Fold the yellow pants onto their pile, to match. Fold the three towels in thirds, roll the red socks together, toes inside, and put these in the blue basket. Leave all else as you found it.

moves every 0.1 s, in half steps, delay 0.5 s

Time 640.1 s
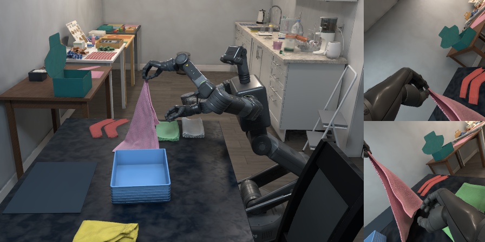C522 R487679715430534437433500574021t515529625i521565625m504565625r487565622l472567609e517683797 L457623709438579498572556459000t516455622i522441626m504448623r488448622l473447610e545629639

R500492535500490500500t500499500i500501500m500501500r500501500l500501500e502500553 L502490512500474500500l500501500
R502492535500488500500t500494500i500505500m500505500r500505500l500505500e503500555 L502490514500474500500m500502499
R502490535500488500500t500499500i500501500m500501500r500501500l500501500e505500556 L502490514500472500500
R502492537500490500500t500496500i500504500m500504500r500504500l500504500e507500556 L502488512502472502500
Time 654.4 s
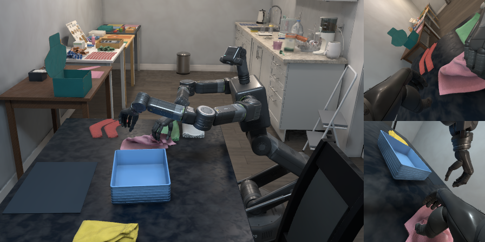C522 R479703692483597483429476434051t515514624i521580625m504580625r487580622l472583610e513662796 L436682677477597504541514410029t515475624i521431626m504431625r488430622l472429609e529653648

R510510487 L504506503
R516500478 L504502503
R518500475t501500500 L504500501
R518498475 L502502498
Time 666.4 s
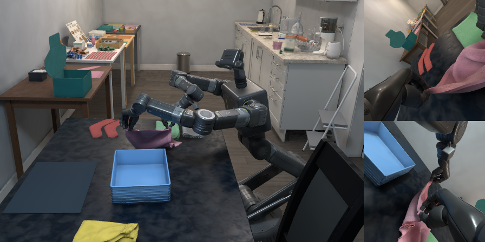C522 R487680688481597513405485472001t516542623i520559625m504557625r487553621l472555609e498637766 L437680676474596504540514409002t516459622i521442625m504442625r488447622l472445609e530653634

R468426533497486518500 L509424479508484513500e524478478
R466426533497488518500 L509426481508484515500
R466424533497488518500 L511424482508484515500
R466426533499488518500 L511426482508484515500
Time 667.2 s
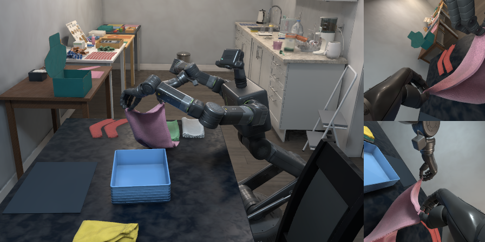C522 R478650700463593503416468457000t515542623i520559625m504556624r487553621l472555609e499626786 L438650669458591505551529419002t515459622i521442625m504442625r488447622l472445609e537641626

R453444513497488518500 L518442489510484516500e528482480
R453444513495488517500 L516444488510482514500e527482484
R453446513495486517500t501505498i500494498 L516444488510482514500
R453444515495486517500t501504499i500494499 L518442491508484515500
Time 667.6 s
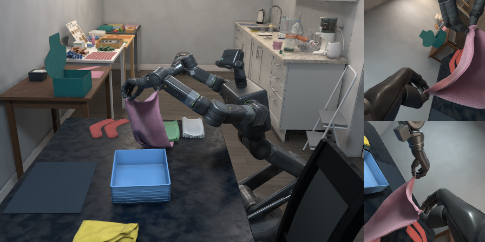C522 R470635705452588499424458450000t515542623i520559625m504556624r487553621l472555609e501623795 L439635664449586505557538427002t515459623i521442625m504442625r488447622l472445609e542638623

R453446515495486517500t501505498 L518444491508484515500
R451446512495488517500t500504499 L518446491510482514500
R446454509493488517500t500507498i500493498m500499500r500499500l500499500 L517454495510482514500
R442464505493486515500t500505498i500494498 L516462501508482515500
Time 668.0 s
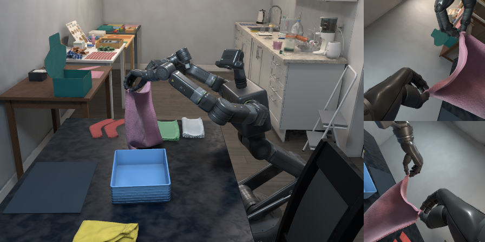C522 R460623708443582492434449445000t515542623i520559625m504555624r487553621l472555609e501624800 L442623661439580504560549437002t515459623i521442625m504442625r488447622l472445609e547634619

R441470503495484515500t500507498 L515468505508482515500
R445472501495486515500t501509497i499492497m500498500r500499500l500499500 L515470507508484513500e517486495
R465480500t501511496i499491497m500498499 L512480504507490509500
R488490502497496504500t501513495i499489496m500498499 L508490503
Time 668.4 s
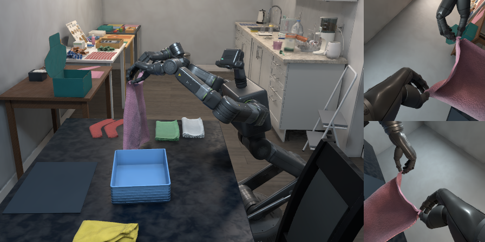C522 R450612710435574484447440441000t516542623i521558626m504555624r487553621l472555609e501625804 L445612659431573501562559447002t515459623i521442625m504442625r488447622l472445609e552631616

Rt501511496i500490497
Rt500505498i500493498m500501501
Rl500499500
Rt500505498r500499500
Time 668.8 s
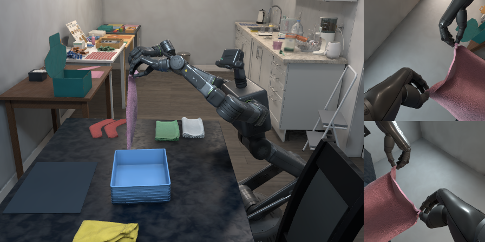C522 R438606710430566475459433438000t516542623i521558626m504554624r487552621l472554609e500629803 L447605659425566496561568459002t515459623i521443625m504443625r488447622l472445609e556629614

hold
R504498501
hold
hold
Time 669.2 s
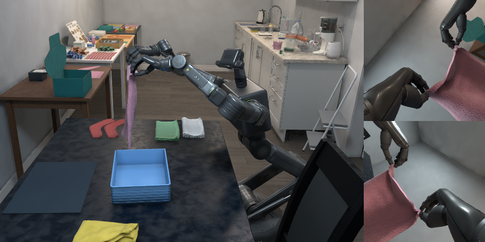C522 R436605710429565473461432438000t516543623i521558626m504553624r487551621l472554609e500629803 L448604659424564496560569461002t515459623i521443625m504443625r488447622l472445609e557628614

hold
hold
hold
hold
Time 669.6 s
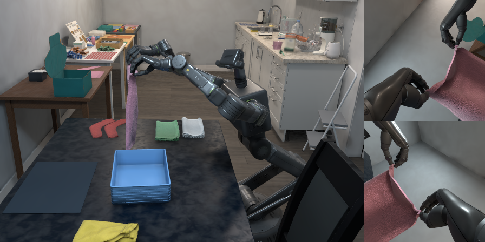C522 R436605710429565473461432438000t516543623i521558626m504554624r487551621l472553609e500629803 L448604659424564496560569461002t515459623i521443625m504443625r488447622l472445609e557628614

hold
hold
hold
hold
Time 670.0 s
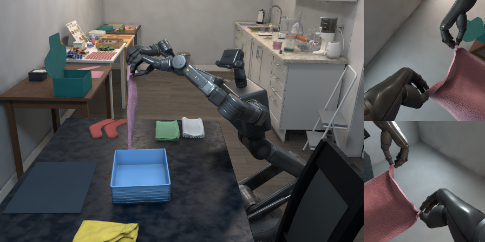C522 R436605710429565473461432438000t516543623i521558626m504554624r487550621l472553609e500629803 L448604659424564496560569461002t515459623i521443625m504443625r488447622l472445609e557628614

hold
hold
hold
hold
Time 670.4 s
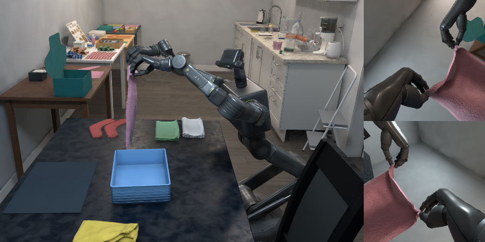C522 R436605710429565473461432438000t516543623i521558626m504554624r487550621l472553609e500629803 L448604659424564496560569461002t515459623i521443625m504443625r488447622l472445609e557628614

hold
hold
hold
hold
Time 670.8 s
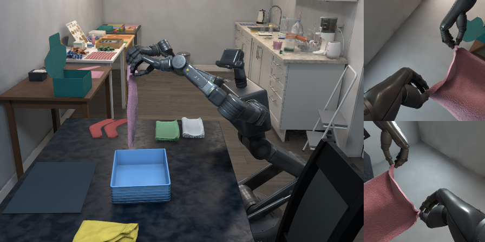C522 R436605710429565473461432438000t516543623i521558626m504554624r487550621l472553609e500629803 L448604659424564496560569461002t515459623i521443625m504443625r488447622l472445609e557628614

hold
hold
hold
hold
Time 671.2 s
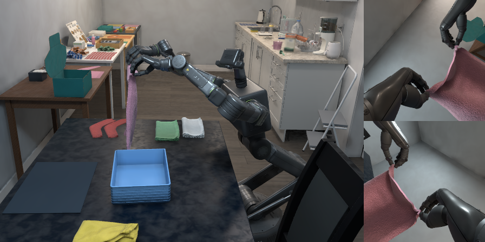C522 R436605710429565473461432438000t516543623i521558626m504554624r487550621l472553609e500629803 L448604659424564496560569461002t515459623i521443625m504443625r488447622l472445609e557628614

hold
hold
hold
hold
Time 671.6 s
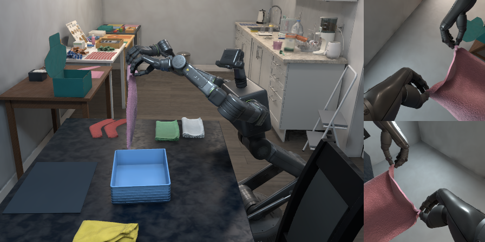C522 R436605710429565473461432438000t516543623i521558626m504554624r487550621l472553609e500629803 L448604659424564496560569461002t515459623i521443625m504443625r488447622l472445609e557628614

hold
hold
hold
hold
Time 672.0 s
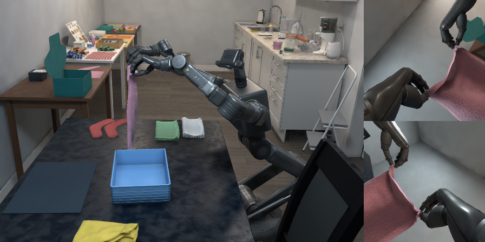C522 R436605710429565473461432438000t516543623i521558626m504554624r487550621l472553609e500629803 L448604659424564496560569461002t515459623i521443625m504443625r488447622l472445609e557628614

hold
hold
B499500500
B492499501
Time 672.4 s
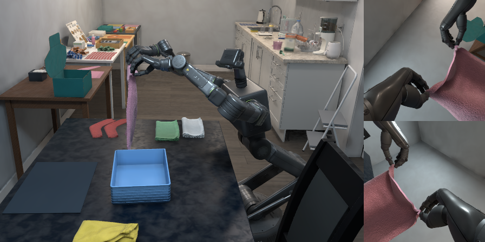C522 R436605710429565473461432438000t516543623i521558626m504554624r487550621l472553609e500629803 L448604659424564496560569461002t515459623i521443625m504443625r488447622l472445609e557628614

B480496502
B466493504
B454491506
L511490508498498502500 B444490507
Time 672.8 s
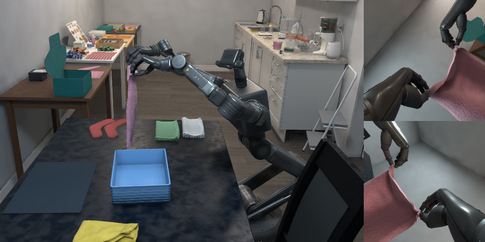C522 R436605710429565473461432438000t516543623i521558626m504554624r487550621l472553609e500629803 L448604659424564496560569461002t515459623i521443625m504443625r488447622l472445609e557628614

B438489507
B436488507
R498502502 B438488508
B442489507
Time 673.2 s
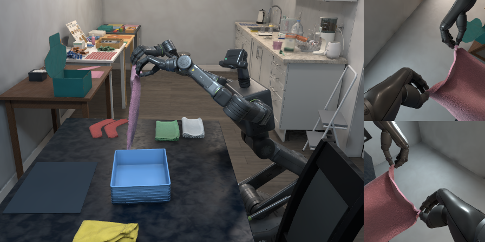C522 R445605712429565472462432438000t516543623i521558626m504554624r487550621l472553609e506629806 L457605661424565496561569461002t515459623i521443625m504443625r488447622l472445609e564628617

B450491506
B460492505
B473495504
B486497502
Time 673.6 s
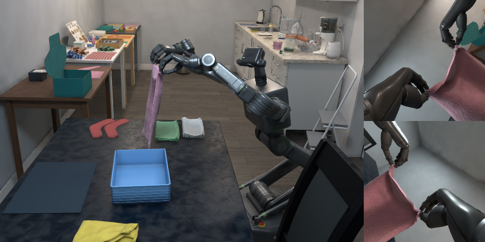C522 R470604719430565471463432437000t516543623i521558626m504554624r487550621l472553609e528629813 L483604669424564493562569462002t515459623i521443625m504443625r488447622l472445609e590628626

hold
hold
hold
hold
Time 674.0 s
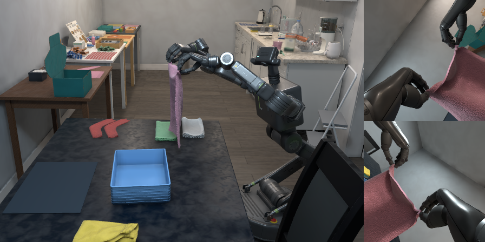C522 R489604725430565469464431437000t516543623i521558626m504554624r487550621l472553609e546629820 L503604675424564491562569463002t515459623i521443625m504443625r488447622l472445609e611628635

hold
L508494503
hold
hold
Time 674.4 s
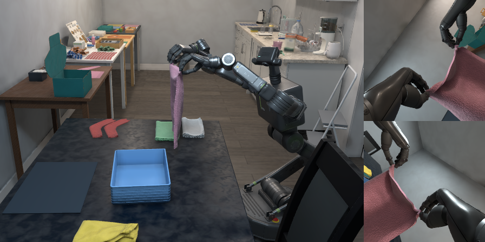C522 R489605725431565469464432436000t516543623i521558626m504554624r487550621l472553609e549629822 L503605675424565491563569464002t514459623i521443625m504443625r488447622l472445609e615628636

hold
hold
hold
hold
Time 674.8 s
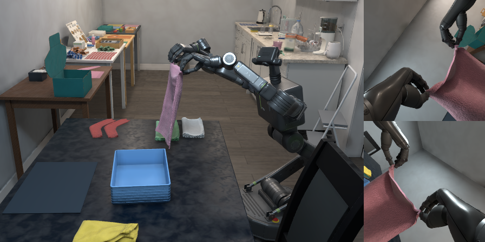C522 R491604725430565469464431437000t516543623i521558626m504554624r487550621l472553609e549629822 L505604675424564491562569463002t514459623i521443625m504443625r488447622l472445609e615628636

hold
hold
hold
hold
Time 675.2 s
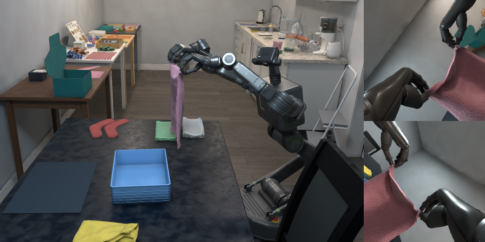C522 R490605725431565469464432436000t516543623i521558626m504554624r487550621l472553609e549629822 L504604675424564491562569464002t515459623i521443625m504443625r488447622l472445609e615628636

hold
hold
hold
hold
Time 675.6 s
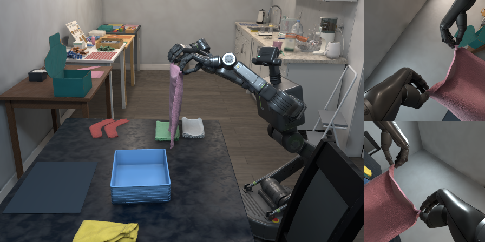C522 R490605725431565469464432436000t516543623i521558626m504554624r487550621l472553609e549629822 L504604675424564491562569464002t514459623i521443625m504443625r488447622l472445609e615628636

hold
hold
hold
hold
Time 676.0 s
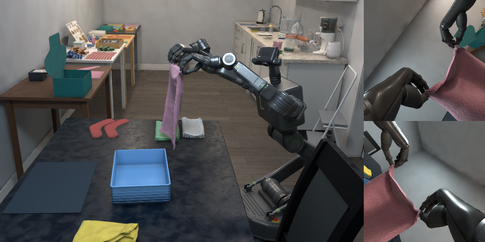C522 R490605725431565469464432436000t516543623i521558626m504554624r487550621l472553609e549629822 L504604675424564491562569464002t515459623i521443625m504443625r488447622l472445609e615628636

hold
hold
hold
hold
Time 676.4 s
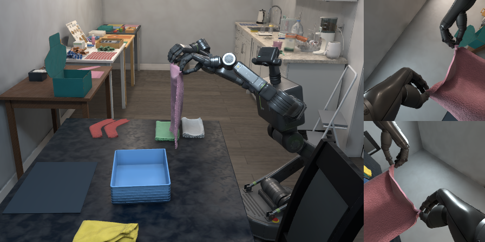C522 R490605725431565469464432436000t516543623i521558626m504554624r487550621l472553609e549629822 L504604675424564491562569464002t515459623i521443625m504443625r488447622l472445609e615628636

hold
hold
hold
hold
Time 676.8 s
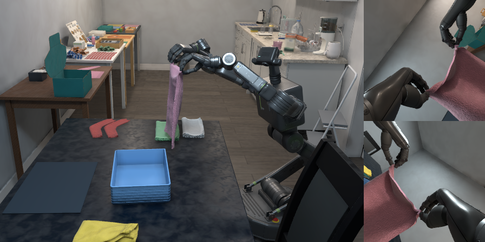C522 R490605725431565469464432436000t516543623i521558626m504554624r487550621l472553609e549629822 L504604675424564491562569464002t514459623i521443625m504443625r488447622l472445609e615628636

hold
hold
hold
hold
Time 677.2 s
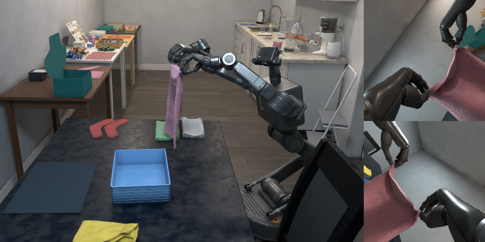C522 R490605725431565469464432436000t516543623i521558626m504554624r487550621l472553609e549629822 L504604675424564491562569464002t515459623i521443625m504443625r488447622l472445609e615628636

hold
hold
hold
hold
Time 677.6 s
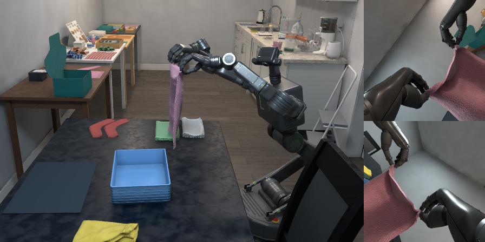C522 R490605725431565469464432436000t516543623i521558626m504554624r487550621l472553609e549629822 L504604675424564491562569464002t515459623i521443625m504443625r488447622l472445609e615628636

hold
hold
hold
hold
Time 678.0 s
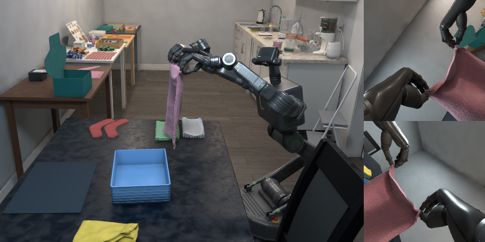C522 R490605725431565469464432436000t516543623i521558626m504554624r487550621l472553609e549629822 L504604675424564491562569464002t515459623i521443625m504443625r488447622l472445609e615628636

hold
hold
hold
hold
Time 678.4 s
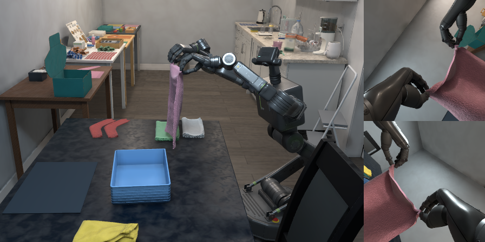C522 R490605725431565469464432436000t516543623i521558626m504554624r487550621l472553609e549629822 L504604675424564491562569464002t515459623i521443625m504443625r488447622l472445609e615628636

hold
hold
hold
hold
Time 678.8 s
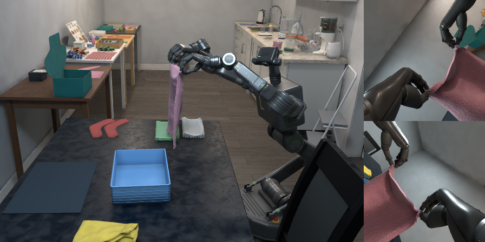C522 R490605725431565469464432436000t516543623i521558626m504554624r487550621l472553609e549629822 L504604675424564491562569464002t515459623i521443625m504443625r488447622l472445609e615628636

hold
hold
hold
hold
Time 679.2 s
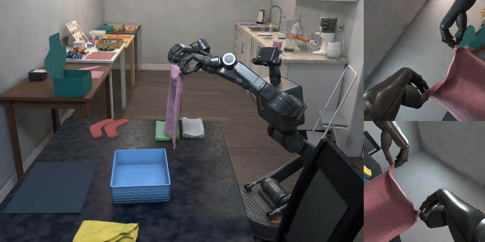C522 R490605725431565469464432436000t516543623i521558626m504554624r487550621l472553609e549629822 L504604675424564491562569464002t515459623i521443625m504443625r488447622l472445609e615628636

hold
hold
R502498498 L502498498
R505498485 L505498483
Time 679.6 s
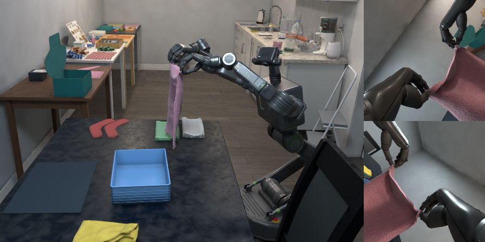C522 R490605725431565469464432436000t516543623i521558626m504554624r487550621l472553609e549629822 L504604675424564491562569464002t515459623i521443625m504443625r488447622l472445609e615628636

R505500466 L506500464
R507502455 L506502452502500500500
R508502451502500502500 L506502450
R508500453 L508502453
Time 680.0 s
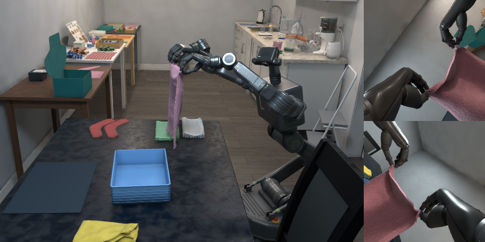C522 R490605725431565469464432436000t516543623i521558626m504554624r487550621l472553609e549629822 L504604675424564491562569463002t515459623i521443625m504443625r488447622l472445609e615628636

R507500455 L508500453502500500500
R509500457500500502500 L507502455
R509502459 L507502457
R514510474502500500500 L515510472500502498500
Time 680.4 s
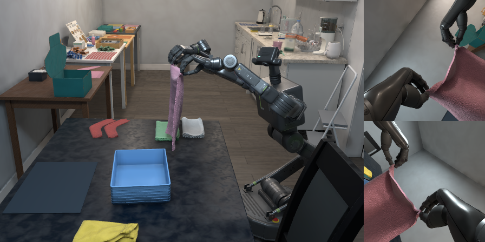C522 R491605718431565469464432436000t516543623i521558626m504554624r487550621l472553609e549629817 L505605668424564492562569464002t514459623i521443625m504443625r488447622l472445609e617630634

R522518491503500496500e500500498 L521518493499502496500e520506489
R528524504503498494500e498500510 L526524504499502494500
R527522506503498494500 L527522506499502494500
R528526504505498495500 L528524504499502494500
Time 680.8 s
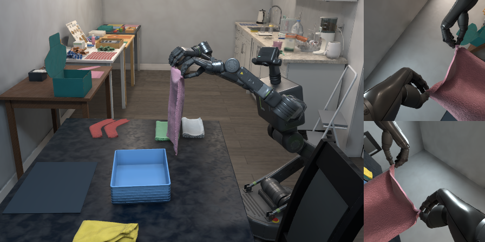C522 R492606708430564470465432436000t516543623i521558626m504554624r487550621l472553609e549628808 L506606658424564493562570465002t514459623i521443625m504443625r488447622l472445609e619633631

R526528500505498495500 L528526503499502494500
R526526502505498495500 L526526502499502494500
R528526504503498494500 L528524504499502492500
R537532510506498491500 L537532510498502488500
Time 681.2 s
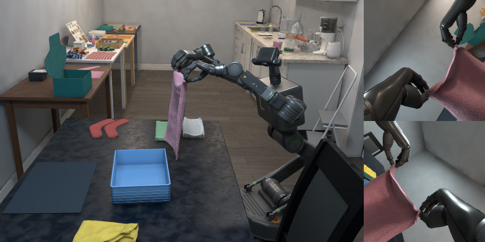C522 R496610706431567471464434434000t516543623i521558626m504554624r487550621l472553609e549628807 L510610655426566493564568464002t514459623i521443625m504443625r488447622l472445609e623635629

R546540514506498487500 L546540514498502486500
R552544515508498485500 L552544515499502484500
R552546515508498485500 L552546515499502484500t501494498
R550544514508498485500t501508497i499492497m500499499e499504516 L550544516499504482500t502492497i500507498m500502499
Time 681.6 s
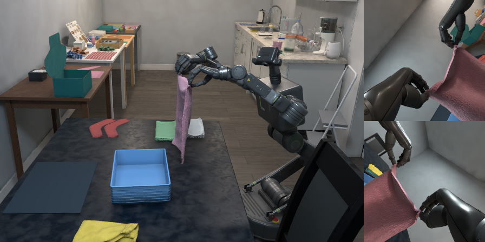C522 R501616706434570472462437432000t516543623i521558626m504554624r487550621l472553609e548629808 L515616655428570494566565463002t515459623i521443625m504443625r488447622l472445609e628637627

R552546517508498485500t500506498i499493498e499504516 L550546518501504482500t501494498i500506498
R550544516508498485500e500502512 L550544518501504482500t502492497
R552546517509498483500 L552546517499502484500t501495499i500505499m500501500
R552544515507498485500t501508497i500492497 L552544517499502484500t501493498i500506498m500502500
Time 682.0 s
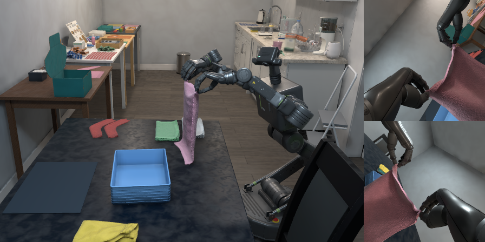C522 R510625708441576475459444428000t516543623i521558626m504554624r487550621l472553609e548631811 L524624657436576494572558461002t515459623i521443625m504443625r488447622l472445609e634640624

R552546515507498485500t501506498i500493498m500501501 L552546517499502482500i500505498l500501500
R550546516508498485500 L550546516499504482500i499506498r500501500
R548546516509498483500 L550546516499504482500t501494498
R544544513509498483500 L544544513501502482500
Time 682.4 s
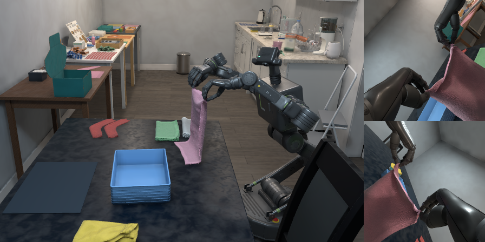C522 R521634711449583478454452425000t515542623i521558626m504553623r487550621l472553609e548632814 L534634660445583496577549459002t515460623i521443625m504444624r488447622l472445609e640642622

R541542511509498483500t500507498m500499500 L540540513501502482500t501493498r500501500l500501500
R537540510507496485500 L536540514501502482500e520502501
R537540512507496485500 L535540512501502482500
R537540512507498483500r500499500l500499500e498508502 L537540512501502482500
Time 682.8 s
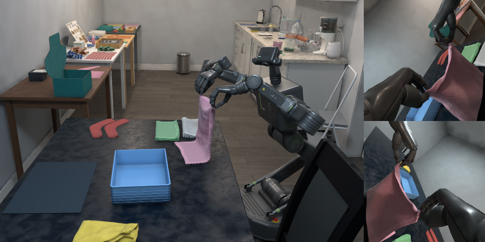C522 R531644714458589482451461422000t516542623i521557626m504554624r487550621l472553609e547634816 L545645663455589496582539458001t515460623i521443625m504444625r488448622l472446609e646645621

R537540512507498483500i500492498 L537540512501502482500
R537542512509498483500 L537540512501502482500
R537542512509498483500t501507498i500492497m500499500 L534540514501502482500
R537542510509498483500t501508498 L536542514501500482500
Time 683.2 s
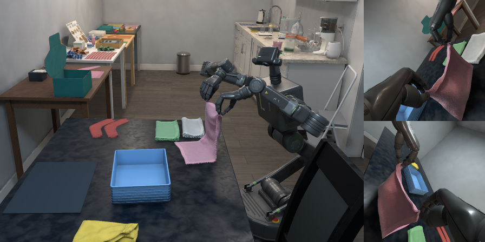C522 R539654716469594486449471419000t515542624i521557626m504553624r487550621l472553609e546636816 L553654665466594497585529457001t515460624i521444625m504444625r488449622l472447609e651647620

R535542510507498485500l501499500 L537540512501500482500
R537542510507498485500r500499500 L537540510501502482500
R537540512507498483500i499492497 L535540512501502482500
R537542512507498483500 L535542512501502482500
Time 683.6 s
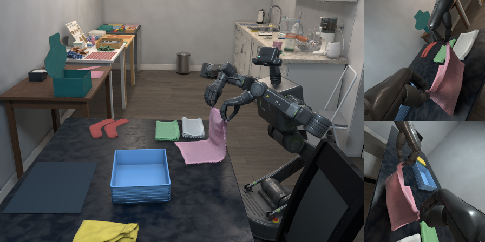C522 R547663718480598491447482417000t515542623i522557627m504553624r487550621l472552609e546638816 L561663667478598498588519456002t515460624i521444625m504445625r488449622l472447609e654648620

R533538511507498485500 L533538511501502484500
R523526508506498491500 L523526508502500488500
L511508506
Rt501508497
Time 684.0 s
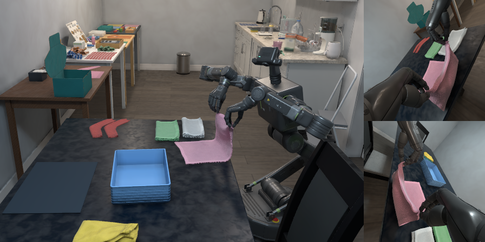C522 R555671720491600496447492416000t515543624i522557626m504552625r487549621l473551610e545642816 L568671669490600499589508455002t515460624i521444625m504445625r488449622l472447609e656650620

hold
L500496502
hold
hold
